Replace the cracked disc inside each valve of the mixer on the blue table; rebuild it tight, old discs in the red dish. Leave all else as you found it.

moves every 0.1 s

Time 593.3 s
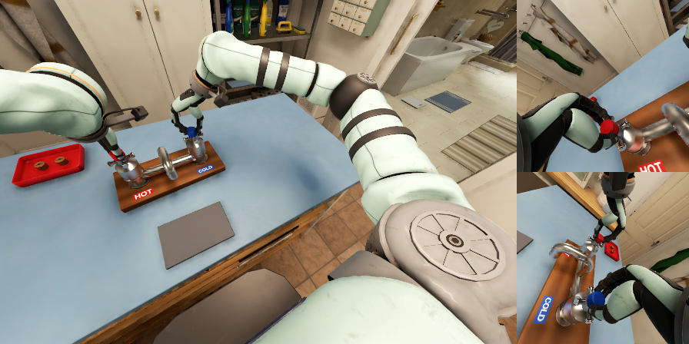C552 R464582344502600500400502502019t513523604i521555606m506556605e557546333 L426582319500600499569499428019t514478604i520446605m506446605e401516246

R500499499500552501500 L500499498500553499500
R500499499500552500500e493480498 L500498498500553499500t499489497
R500499499500553500500 L500498498500553499500
R500499499500554501500 L500499498501553499500
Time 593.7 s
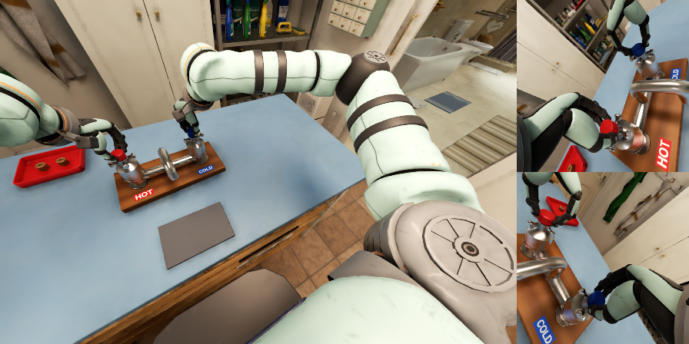C552 R464583344501600499432501573019t513523604i521554606m506555605e556536333 L426583319499600499495499400019t514477604i520446605m505446605e388526234

R501499500500554500500t503515495 L499498499501553499500
R501499500500553500500 L499498499500552499500
R500499499501553500500e452470485 L499498499500552499500
R500499500501553499500 L500498500500553499500
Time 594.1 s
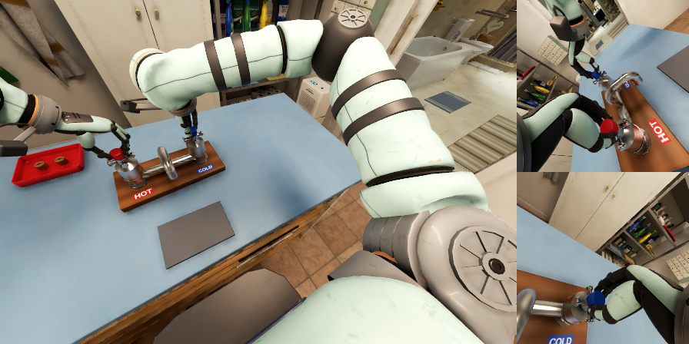C552 R464582344500600499496501600019t514523604i521554606m506555605e539524328 L426582319499600500432499427019t514477604i520446605m505446605e386538235

R501498500500553499500 L500498500499553499500t497490497i499508497
R501499499500548500500e455481474 L500498500499549499500
R501499499501540500500e459482471 L501497500500541499500e526512534
R501498499501528500500e470486475 L501497500500528500500
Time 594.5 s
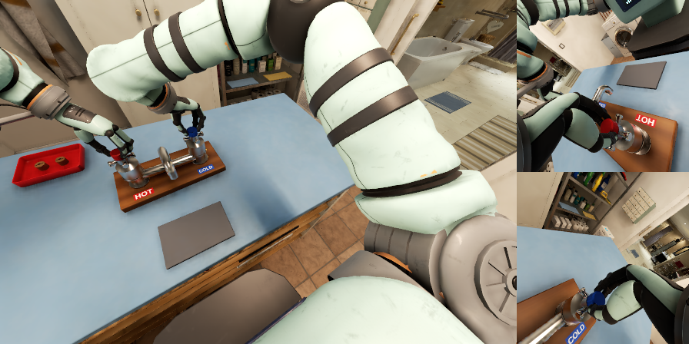C552 R464582344500600500567500574019t514523604i521554605m506555605e519514316 L426582319500600500400500496019t514477604i520445605m505445605e394546248

L501498499500512500500e511507514
R501498500500502500500t501513497i498494498m499495498
Rt501511497i498495498m499496498
hold
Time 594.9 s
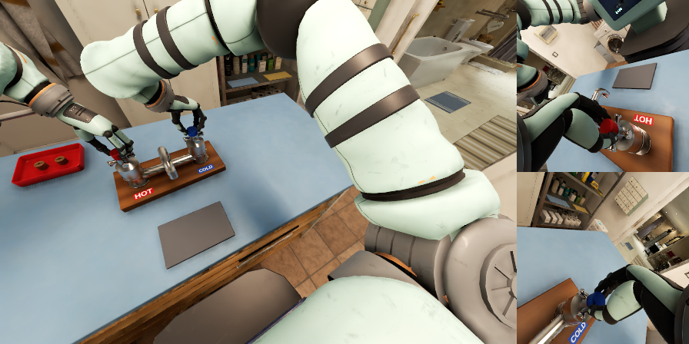C552 R464582344500600500571500570019t513522604i520554605m505555605e516512313 L426582319500600501400500502019t514477604i520446605m505445605e396547251

L501497500499500500500
Rt501509498i500496499m500497499 Lt497493498i499506499m500506498
Rt500503500i500498500m500499500 Lt499498499i500502499m500502499
Rt500499500i500501500m500501500 Lt500501500i500499500m500499500e503504503
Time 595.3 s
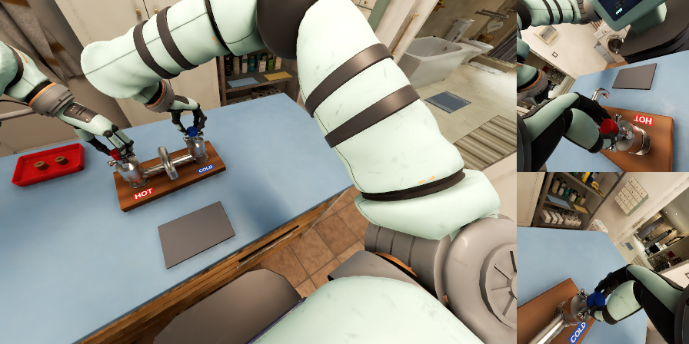C552 R464582344500600500571500570021t513521605i520555605m505556605e516512313 L426582319500600500400500502021t514478604i520445605m505445605e397547251

Rt500499500m500501500 L501498500500499500500t500501500i500499500m500499500
R501499499500499500500t500498500i500502500m500502500 Lt500502500i500498500m500498500
Rt500498500i500503500m500503500 L501498499t500502500i500498500m500498500e503504503
R502499499500497500500t500495500i500507500m500506500 L501498499500496500500t500505500i500495500m500495500
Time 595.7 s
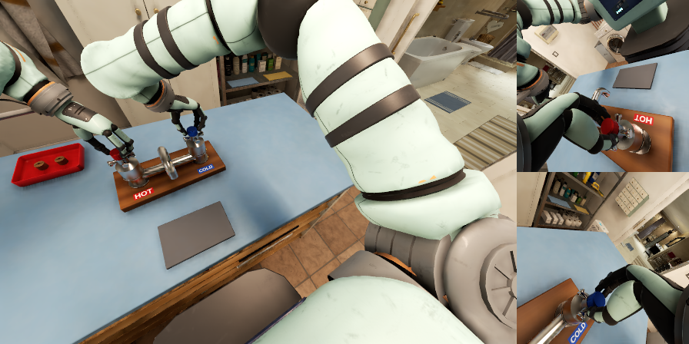C552 R464582344500600500570500571026t513519605i520557605m505558605e516512313 L426582319500600500400500500025t514480604i520442605m505442605e397549251

R502499499500483500500t500496500 L502499499500482500500t499504501i499495500m500495500
R501498499500467500500i500504500 L502499499500467500500
R501498499500456501500t500499500 L501498498500456500500
R502498498500450501500 L501498498500450500500
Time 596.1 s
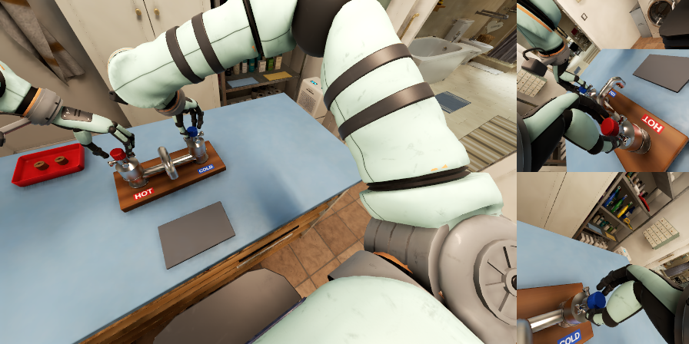C552 R464582344500600500524500597034t513516605i520562605m505563605e527512320 L426582319499600500414499448034t513483605i520437605m505437605e390549242

R502498499500448500500 L502499499500447500500
R502499500499448500500 L502498500500448500500
R502499500499448501500 L501498500501448500500
R501499500499447501500 L501498499501448500500t500501500
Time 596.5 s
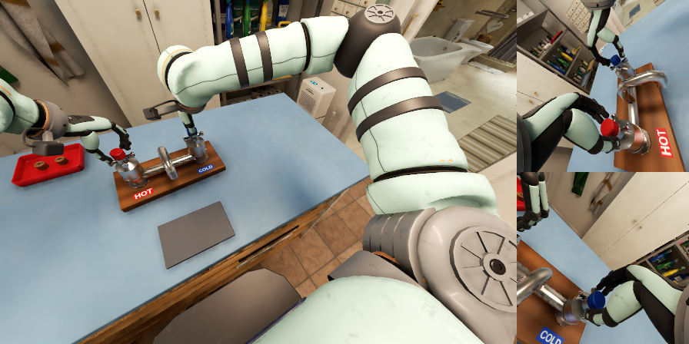C552 R464582344501600500446501584034t513516605i520562605m505563605e548522329 L426582319499600499478499403034t513483605i520437605m505437605e384541233

R501499500499447501500 L501498499500447499500
R501499500499448501500 L501498500500447499500
R501499501499448501500 L501498500501447500500
R501499501499448501500 L500498500500447501500
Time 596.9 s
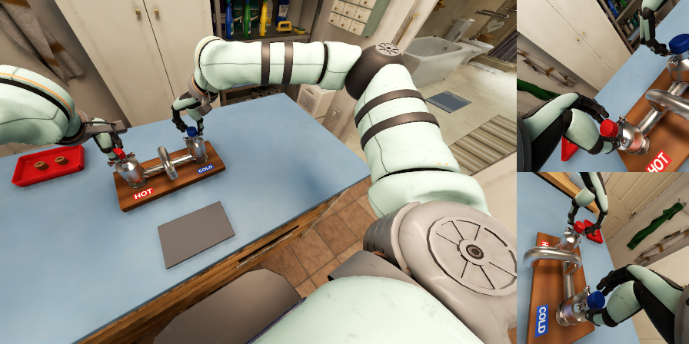C552 R464582344502600500402502520034t513516605i520562605m505563605e559533332 L426582319501600500555499416034t513484605i520437605m505437605e390530240

R500499500499448501500 L500498500499447501500
R500499499499447501500 L500498499499447501500e544467533
R500498498500447501500 L500498499500447501500
R500498498500448501500 L500497499500448501500
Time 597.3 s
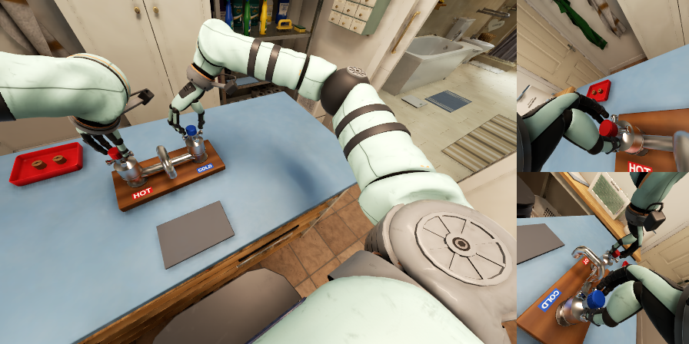C553 R465581344500600499418500443034t513516605i520562605m505563605e551544333 L426582319500600500598500482034t513484605i520437605m505437605e408516252

R499498498500455500500 L501497498499455501500e548481523
R499498498501465500500e460508493 L501498497499465500500e547481519
R500498497501481500500 L501497498500481500500
R501500498501494499500 L501498499500494500500
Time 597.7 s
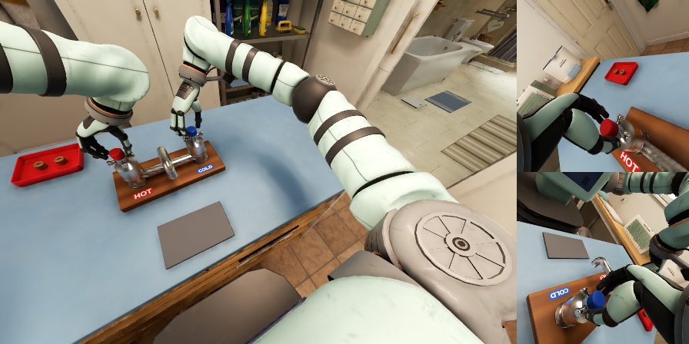C552 R464582344499600499449499414034t513516605i520562605m505563605e537548331 L426582319500600500597500524034t513484605i520437605m505437605e425509260

R500498499
hold
hold
hold
Rt500506500i500495500m501495500 Lt500494500i500505500m501505500
